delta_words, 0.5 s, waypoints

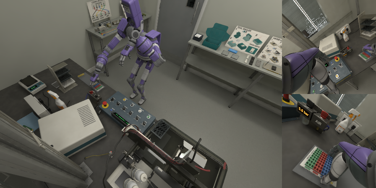R -444 1071 1010, -1 100 0, -63 -1 -77, 78, tips 15 1 124, 24 94 125, 6 94 125, -10 42 56. L -98 677 935, 0 100 0, 64 0 76, 96, tips 15 12 123, 21 -106 124, 4 -106 125, -13 -107 122. Base. Camera 1855, 4 77 64, 100 -5 0

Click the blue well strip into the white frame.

R right 24 up 14 away 31 tipright 1 open 1t500500500m500500500r500498509 L right 0
